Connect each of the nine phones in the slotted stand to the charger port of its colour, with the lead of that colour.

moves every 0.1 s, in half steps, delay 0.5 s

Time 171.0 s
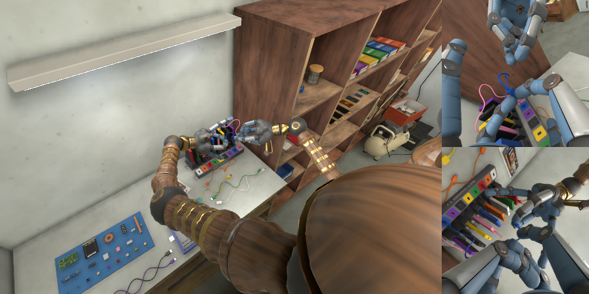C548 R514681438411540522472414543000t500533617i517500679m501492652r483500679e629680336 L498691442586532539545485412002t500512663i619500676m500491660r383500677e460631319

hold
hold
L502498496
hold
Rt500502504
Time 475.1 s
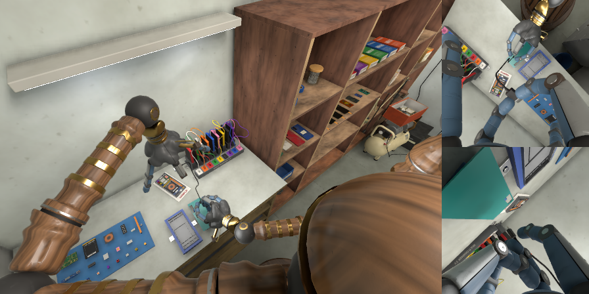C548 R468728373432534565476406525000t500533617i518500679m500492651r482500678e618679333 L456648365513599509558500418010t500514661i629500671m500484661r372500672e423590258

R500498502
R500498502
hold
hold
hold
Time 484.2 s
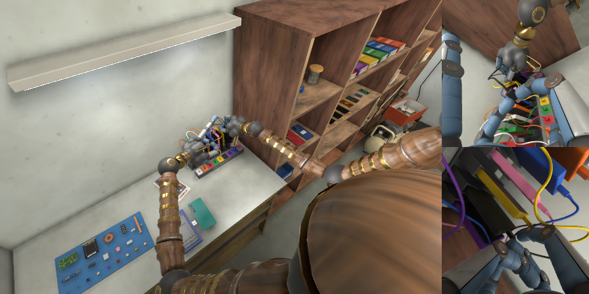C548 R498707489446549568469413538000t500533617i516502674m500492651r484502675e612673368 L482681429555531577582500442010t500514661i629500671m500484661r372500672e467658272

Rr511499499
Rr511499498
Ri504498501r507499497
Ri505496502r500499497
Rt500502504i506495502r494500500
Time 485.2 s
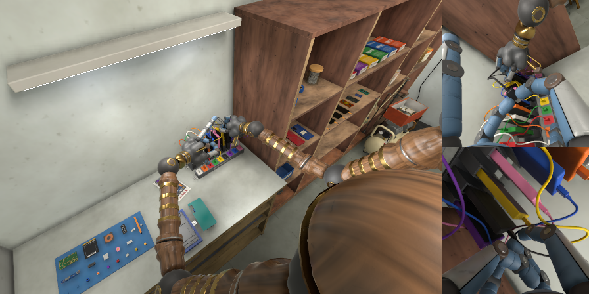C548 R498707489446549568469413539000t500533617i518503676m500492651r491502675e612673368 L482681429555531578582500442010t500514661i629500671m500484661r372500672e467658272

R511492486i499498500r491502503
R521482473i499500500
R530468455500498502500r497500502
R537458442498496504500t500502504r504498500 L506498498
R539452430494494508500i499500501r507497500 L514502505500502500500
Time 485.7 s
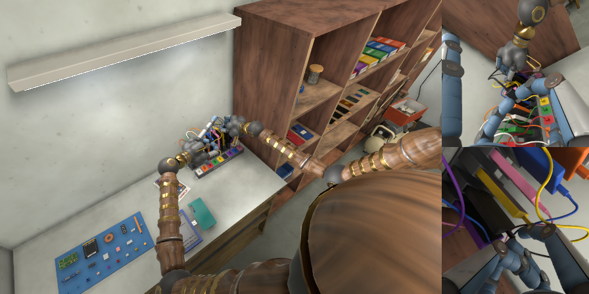C548 R498707489446549568469413539000t500533616i519501677m500492651r483502676e612673368 L482681428555531578582500442010t500514661i629500671m500484661r372500672e467658272

R536452422491492512500t500502505 L525508515
R534452419489490516500 L537514526502502500500
R532450417487488517500r502499499 L549520532502504500500e508498536
R532448415487486517500 L560524541502504502500e508496544
R532450413487486517500 L564526543502504502500e514498549
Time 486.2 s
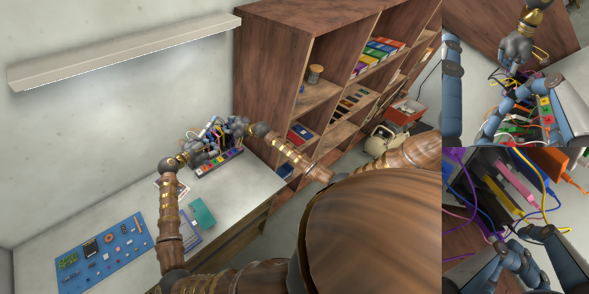C548 R504701480445550567470413539000t500533617i518501677m500492651r476503680e617676358 L482681429555531577582500442010t500514661i629500671m500484661r372500672e467658272

R532450415485488517500 L558524539502504500500e516498547
R530452419487488515500 L549518532502502500500
R523462435489490512500t500502504 L535512522502502502500
R516474457494492508500 L524508511
R507486478t500502505 L510504504
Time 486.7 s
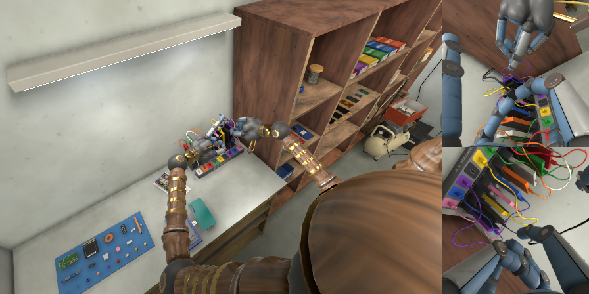C548 R513688457432548556477414546000t500533616i517500679m500492651r482501679e624680338 L492685437558531576579501439010t500514661i629500671m500484661r372500672e469658280

R502496494498498502500
hold
L502498498
hold
R496502500502500500500
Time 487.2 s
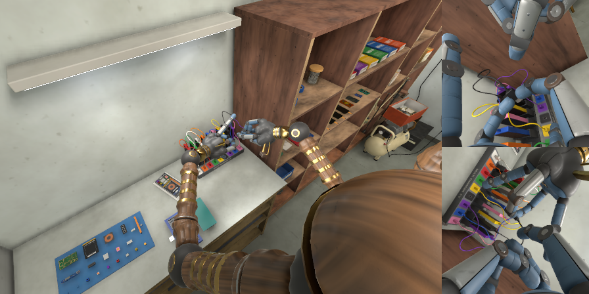C548 R520677438422544544483417553000t500533617i517500679m500492651r482500678e628680323 L504690445560530574577502437010t500514661i629500671m500484661r372500672e472658289

R484508503504500500500
R474516509506502500500t500502504
R465520514506502498500
R463518516506502498500t500502505
R469516517
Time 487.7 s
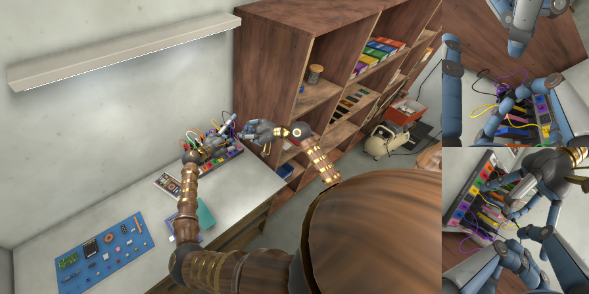C548 R520676437421544543483417553000t500533617i517500679m500492651r482500678e628680323 L504691445560530574578502437010t500514661i629500671m500484661r372500672e473658289

R473514513
R475512513
R479512511
R486508509
R492504506
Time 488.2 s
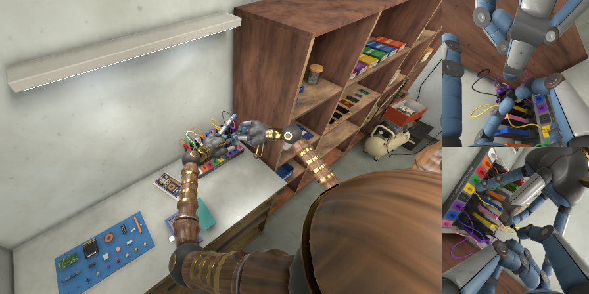C548 R512681441422543546482415550000t500533617i517500679m500492651r482500678e627680328 L504691445560530574578502437010t500514661i629500671m500484661r372500672e473658289

Rt500502504
hold
Rt500502505
hold
Ri482500491r518500492
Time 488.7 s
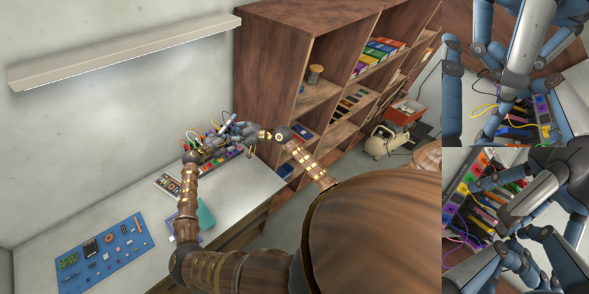C548 R505685445422543546483415549000t500533617i517500679m500492651r482500678e625680334 L504691445560530574578502437010t500514661i629500671m500484661r372500672e473658289

hold
Ri482500491r518500491
Ri482499490r519499489
Ri481499489r519499488
Rt500502504r520499487
hold
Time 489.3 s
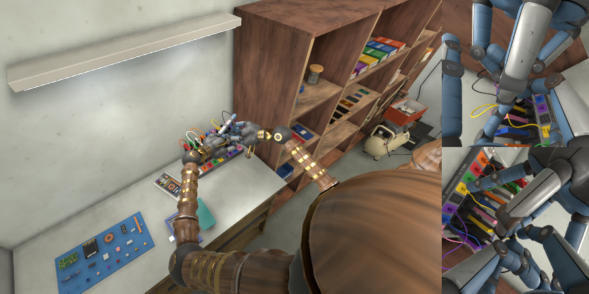C548 R505685445422543547483415549000t500533616i515500677m500492651r485500678e625680334 L504691445560530574578502437010t500514661i629500671m500484661r372500672e473658289

R502500498t500502505
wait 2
Lt500493495m500512492
Lt500501500m500501500r499500500
Lm500499500
Lt500502500m500498500
Lt500502499m500498499
Lt500503499m500497499r501500501
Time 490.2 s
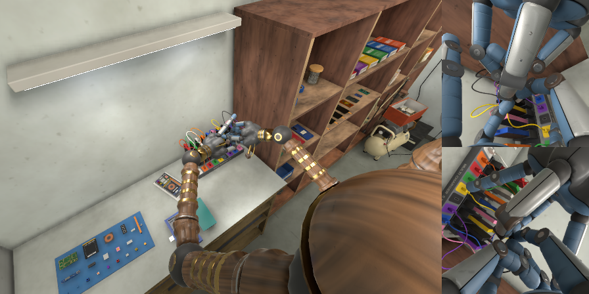C548 R505685445422543547483415549000t500533616i510500676m500492651r490500677e625680334 L504691445560530574578502437010t500514661i629500671m500484661r372500672e473658289

Lt500508500i507500495m501493500r493500495
Lt500507501i511500491r488500491
Lm500495501r488500491
Lt500502501i509500493m500498501
Li509500493r494500495
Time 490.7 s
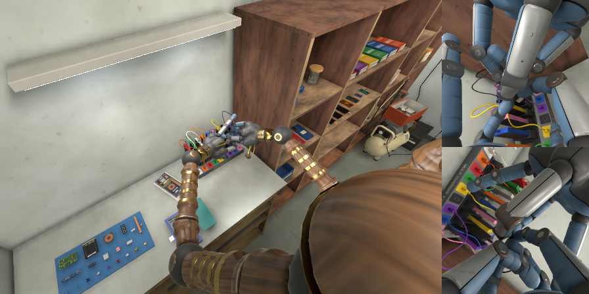C548 R505685445422543546483415549000t500533617i510500676m500492651r490500677e625680334 L504691445560530574578502437015t500517661i629500671m500482662r372500671e473658289

Lr495500496
Lr495500496
Li504500496
L498494494r495500496
L491488486i502500498
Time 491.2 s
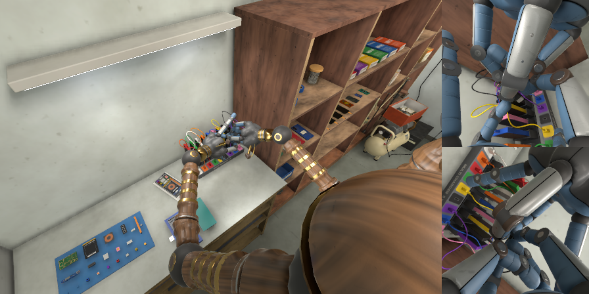C548 R505685445422543547483415549000t500533617i510499676m500492651r490500677e625680334 L504691445560530574578502437029t500524662i637500665m500476662r360500663e473658289

L481482473
L472474461e485500469
L460476450498498500500r498500498e484500459
L448482446498494500500e488502451
R500508498502502498500 L439490441496492500500e492506446
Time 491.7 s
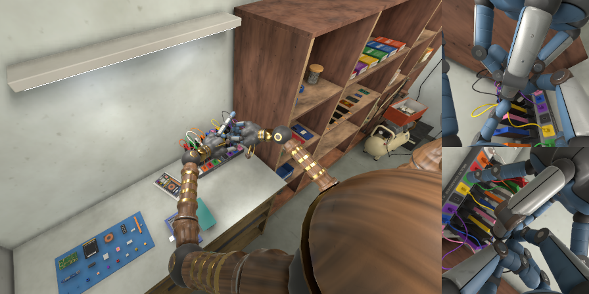C548 R505685445422543546483415549000t500533617i510499676m500492651r490500677e625680334 L503690444560530575578502437030t500525663i645500658m500475662r355500658e473658288

R498528498504506494500 L429498437496488502500r497500497e497506442
R494552498508510490500 L425502435496486502500e499506440
R492574496513514487500 L423502434494486502500
R492590496513518483500 L421504434494486502500
R492594498515518483500 L421506434494486502500e502500448
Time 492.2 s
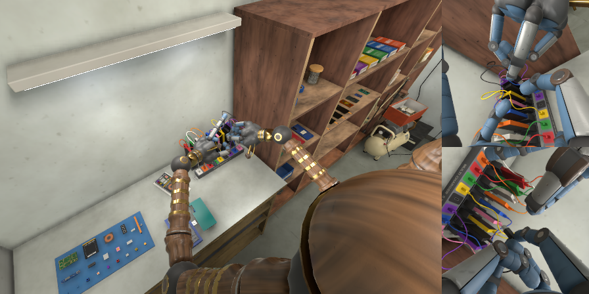C548 R505685445422543546483415549000t500533617i510499676m500492651r490500677e625680334 L494685434557531576579502439030t500525663i646500657m500475662r356500659e470659277

R492594502515518483500 L423504434494486502500e498496450
R490592506513516483500 L423504434494486502500e498496452
R489582520511514486500 L423504436494486502500e500496456
R490570540506508492500 L425504437494486504500e500494458
R492554550502504496500 L434502445494488504500e500494464
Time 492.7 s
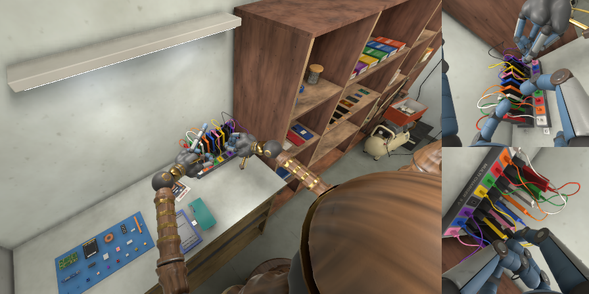C548 R503704445434546559478413543000t500533617i510499676m500492651r490499677e625680331 L470686414545535582588500452030t500525663i646500657m500475662r356500660e472662259

R494538546 L452500458496490502500e497494476
R497522530 L471500475498494500500
R501508512 L489498487
hold
hold
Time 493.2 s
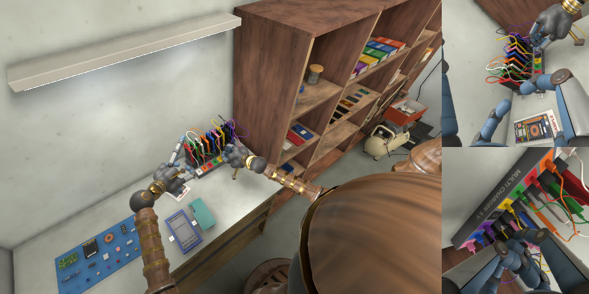C548 R499726452447546571472411537000t500533617i510499676m500492651r490499677e621680339 L448688397532541586594500465030t500525663i646500657m500475662r356500660e473662245

L504498500
hold
hold
L504498500
L504498500
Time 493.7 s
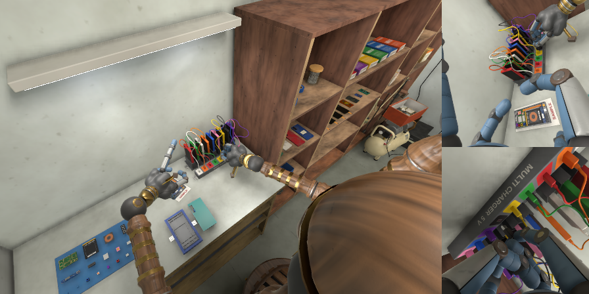C548 R498731457447547571472412538000t500533616i510499676m500492651r490499677e619679346 L442688392529542586595500468030t500525663i646500657m500475662r356500660e474661241

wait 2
R502508500498504506500
R502516498496508508500
R502516498496506506500
R502512498
R504510498
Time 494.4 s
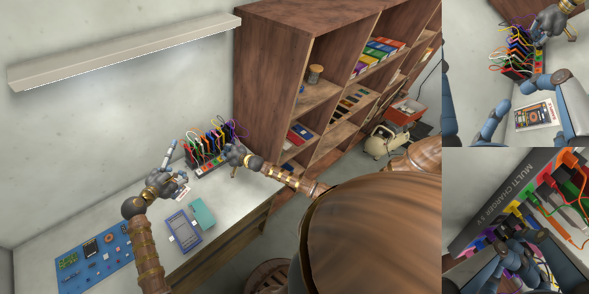C548 R498731457447547571472412538000t500533617i510499676m500492651r490499677e619679346 L442688392529542586595500468030t500525663i646500657m500475662r356500660e474661241

R504512498
R504514498
R506516496
hold
hold
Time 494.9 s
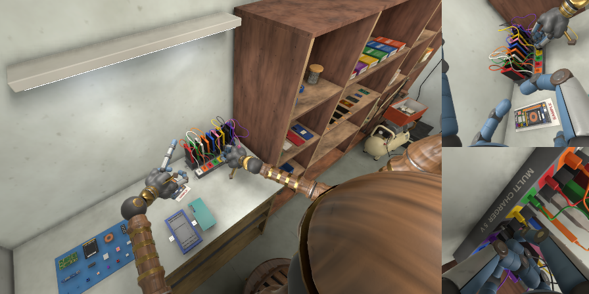C548 R498734457448547572477412541000t500533617i510499676m500492651r490499677e618678347 L442688392529542586595500468030t500525663i646500657m500475662r356500660e474661241

R504510498
hold
R504506498
R504494496
R504480496
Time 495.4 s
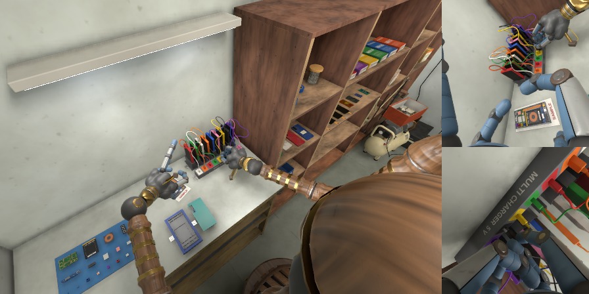C548 R498736457448546572477411540000t500533617i510505676m500492651r490505677e618678347 L442688392529542586595500468030t500525663i646500657m500475662r356500660e474661241

R504482498t500502504i481497488
R502490500i481501488r521501486
R502502500t500502505
R502508500
R504510500
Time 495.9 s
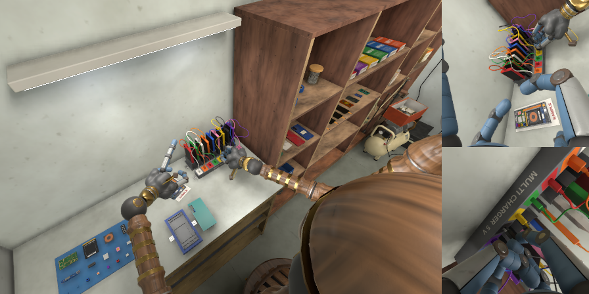C548 R498735457448546572477412541000t500533617i510503676m500492651r490503677e618678347 L442688392529542586595500468030t500525663i646500657m500475662r356500660e474661241

R504510500
R504512498
R504514496
R504512498
R504510498
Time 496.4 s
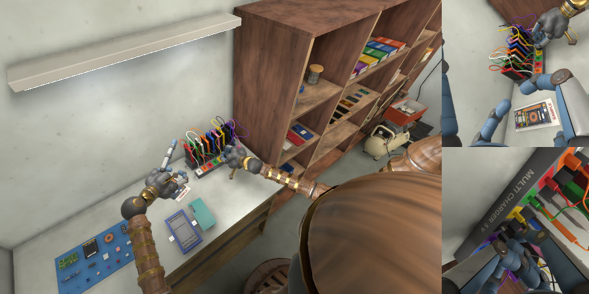C548 R498734457448547572477412541000t500533617i510501676m500492651r490501677e618678347 L442688392529542586595500468030t500525663i646500657m500475662r356500660e474661241

hold
hold
R504500498
R504490498
R502482500
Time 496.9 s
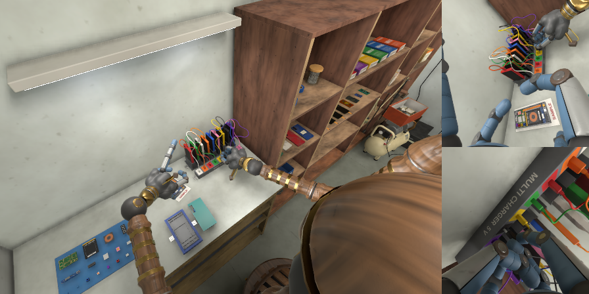C548 R498736456448546572477411540000t500533617i510506676m500492651r490506676e618678347 L442688392529542586595500468030t500525663i646500657m500475662r356500660e474661241

R502478500
R504482498
R504492498
hold
hold
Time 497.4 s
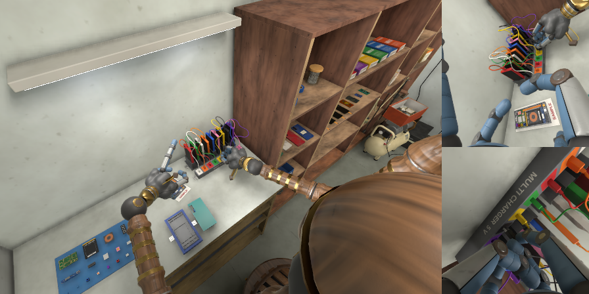C548 R498735456448547572477412541000t500533616i510503676m500492651r490503677e618679347 L442688392529542586595500468030t500525663i646500657m500475662r356500660e474661241

hold
hold
R504498500
hold
R504498500
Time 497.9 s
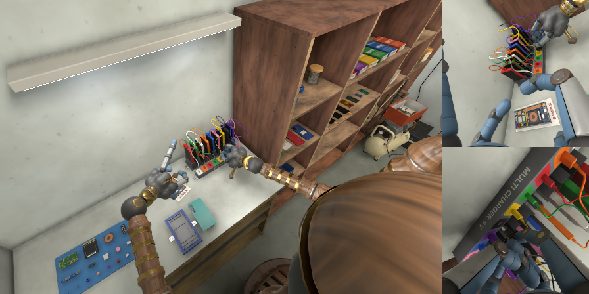C548 R498732456448547572477412541000t500533617i510502676m500492651r490502677e618679346 L442688392529542586595500468030t500525663i646500657m500475662r356500660e474661241

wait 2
R504504500
R504510500
R504506502506502504500
R502502502510502508500
R502506498
R502510496504500502500
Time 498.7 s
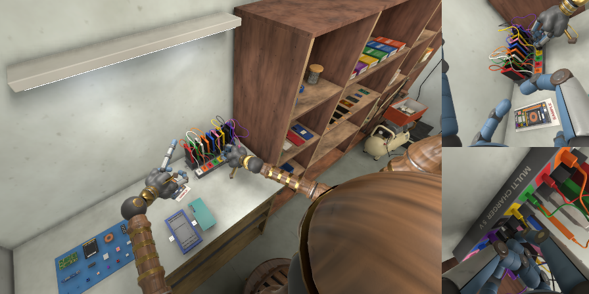C548 R499732457448547572477412541000t500533617i510502676m500492651r490502677e618679346 L442688392529542586595500468030t500525663i646500657m500475662r356500660e474661241

R502510498
R504510498500500500500
R504514498
R504516498
hold
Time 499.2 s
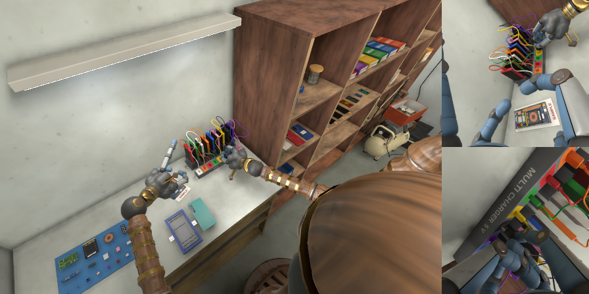C548 R499735457447542574481409537000t500533616i510502676m500492651r490502677e618679346 L442688392529542586595500468030t500525663i646500657m500475662r356500660e474661241

R506510496
hold
hold
R506500496
R506490496
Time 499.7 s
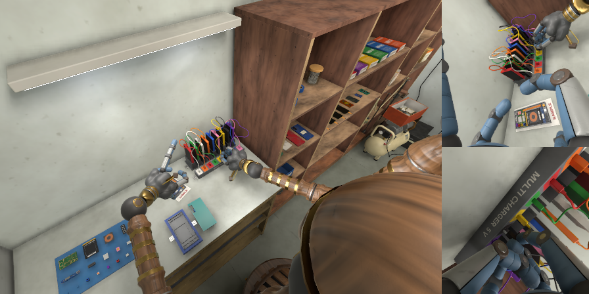C548 R498737457447541575481409536000t500533617i510507676m500492651r490507676e618678347 L442688392529542586595500468030t500525663i646500657m500475662r356500660e474661241

R504482498
R504478498
R502484500
hold
R504498498
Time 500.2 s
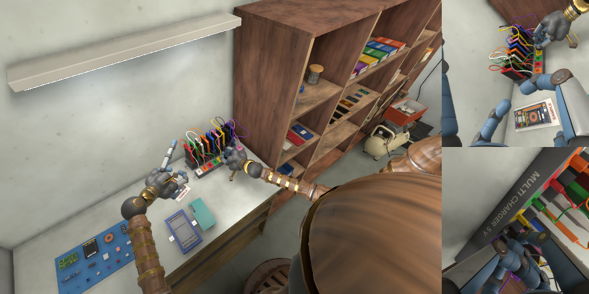C548 R499736457447541574481409536000t500533617i509506676m500492651r490506676e618679346 L442688392529542586595500468030t500525663i646500657m500475662r356500660e474661241

R504498498
R504498500
R502492504508502506500
R502488504516504511500
R502492500512502509500
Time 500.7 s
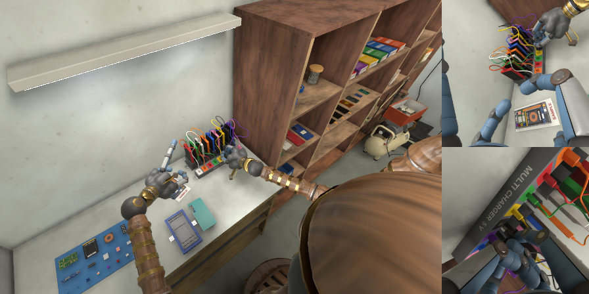C548 R499733457447541574480409537000t500533617i509502676m500492651r490502677e618679345 L442688392529542586595500468030t500525663i646500657m500475662r356500660e474661241

hold
hold
R502498500
hold
R502500498502500500500
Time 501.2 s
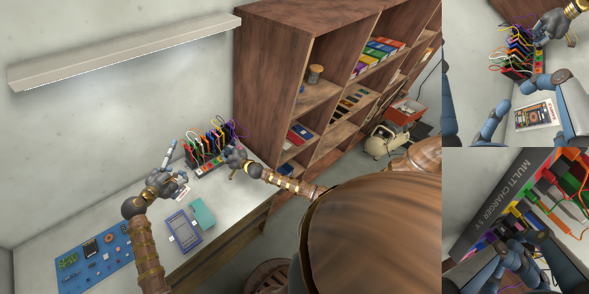C548 R498731457447534578485406531000t500533617i509501676m500492651r490502677e618679345 L442688392529542586595500468030t500525663i646500657m500475662r356500660e474661241

R504510496
R504518496502500500500
R502516498
R502514498
R502510498
R504510498
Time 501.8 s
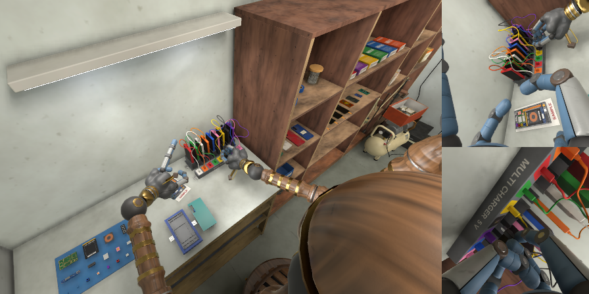C548 R498731457447533578486406530000t500533617i509501676m500492651r490502677e618679345 L442688392529542586595500468030t500525663i646500657m500475662r356500660e474661241

R504514498
R504514498
R504512498
hold
hold
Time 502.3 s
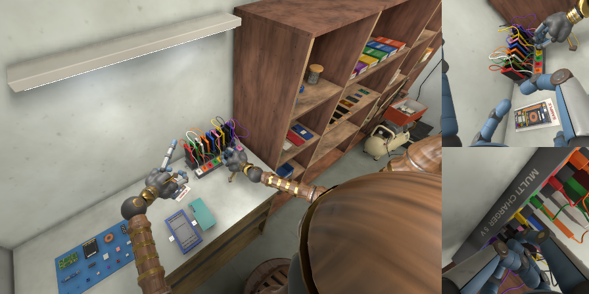C548 R498736457447532578486405529000t500533617i509503676m500492651r490503677e618679346 L442688392529542586595500468030t500525663i646500657m500475662r356500660e474661241

hold
R506492496
R506478496
R504482498
R502490502
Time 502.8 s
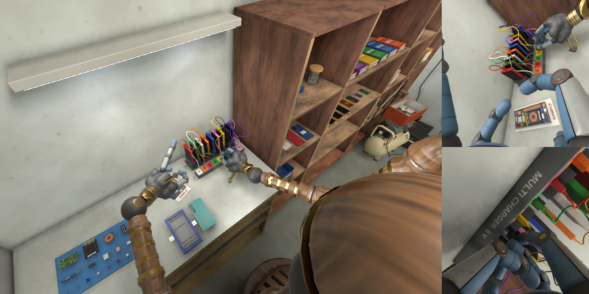C548 R498737457446531578486405528000t500533616i509507676m500492651r490507676e617678347 L442688392529542586595500468030t500525663i646500657m500475662r356500660e474661241

R502500502
R502508500
R502510500
R502510500
R504514498
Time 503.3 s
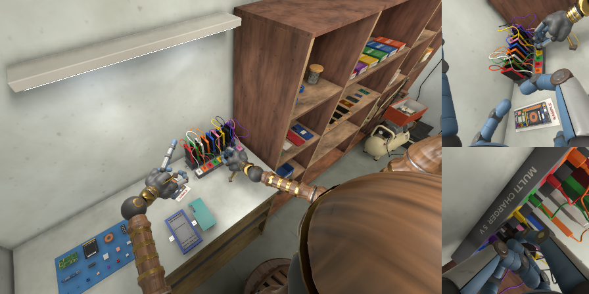C548 R499734457447532578486405529000t500533617i509502676m500492651r490502677e618679345 L442688392529542586595500468030t500525663i646500657m500475662r356500660e474661241

R504514496
R506512496
R506510496
hold
hold
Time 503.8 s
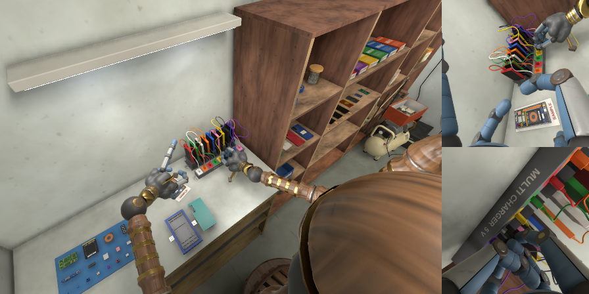C548 R498736457447532578486405529000t500533616i509504676m500492651r490504677e617678346 L442688392529542586595500468030t500525663i646500657m500475662r356500660e474661241

R504492496
R504478496
R504482500
hold
R502500500
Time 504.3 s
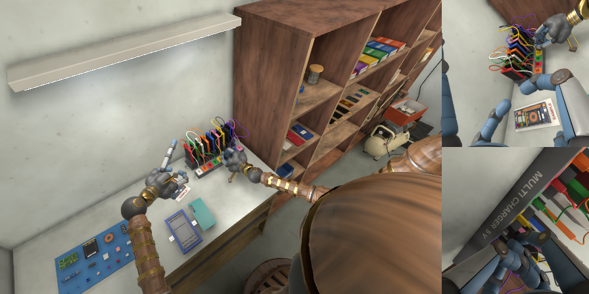C548 R498737457446531578486405528000t500533617i509507676m500492651r490507676e617678347 L442688392529542586595500468030t500525663i646500657m500475662r356500660e474661241

R502506500
R502510500
R504512498
R504514498
R506514498
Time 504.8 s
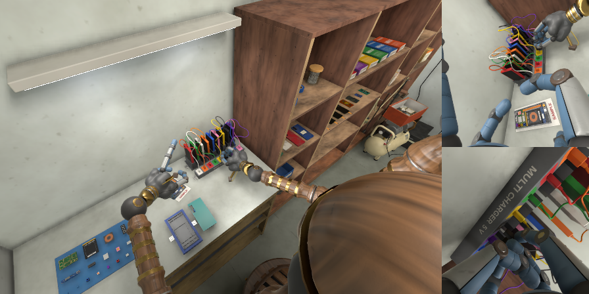C548 R498734457447532578486405529000t500533617i509502676m500492651r490502677e618679345 L442688392529542586595500468030t500525663i646500657m500475662r356500660e474661241

R506512496
hold
hold
hold
R506500498
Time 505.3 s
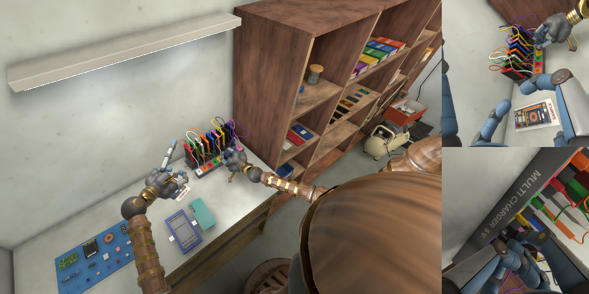C548 R498736457447531578486405529000t500533617i509505676m500492651r490505677e617678346 L442688392529542586595500468030t500525663i646500657m500475662r356500660e474661241

R506490496
R506482498
R504478498
R502482500
hold
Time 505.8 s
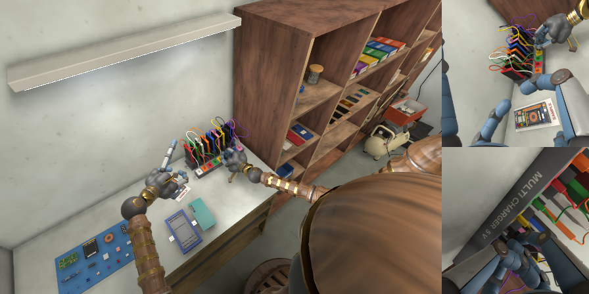C548 R498737457446531578486405528000t500533617i509507676m500492651r490507676e617678347 L442688392529542586595500468030t500525663i646500657m500475662r356500660e474661241

R504498500
hold
hold
R504504500504502506500
R502508502509502512500
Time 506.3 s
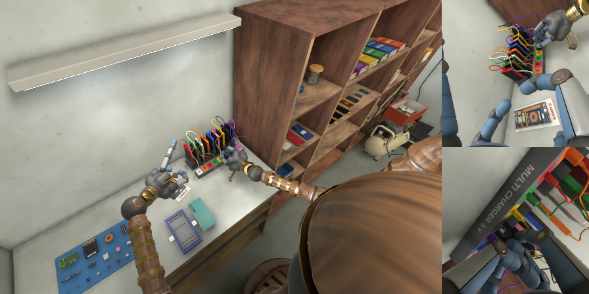C548 R498733457447532578486405529000t500533617i509502676m500492651r490502677e618679345 L442688392529542586595500468030t500525663i646500657m500475662r356500660e474661241

R500508502510500510500
R502508500
R504510500
R504512498
R504512498
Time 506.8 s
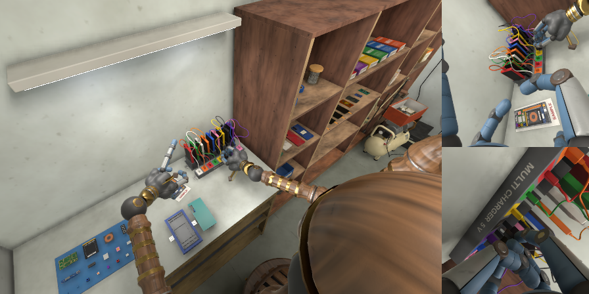C548 R499733457447530579488405528000t500533617i509501676m500492651r490502677e618679345 L442688392529542586595500468030t500525663i646500657m500475662r356500660e474661241

R504516496
hold
R504512496498500500500
hold
hold
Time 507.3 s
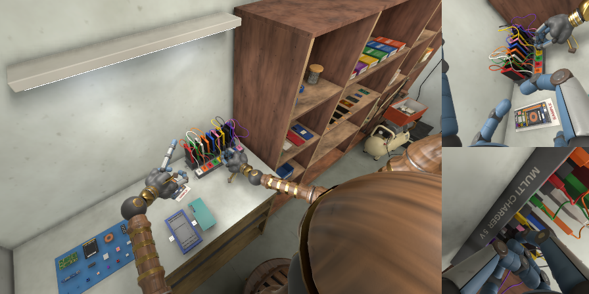C548 R498736457445524580492403524000t500533616i509504676m500492651r490504677e617678347 L442688392529542586595500468030t500525663i646500657m500475662r356500660e474661241

R504506494
R504500494
R504490494
R504482494
R504480496
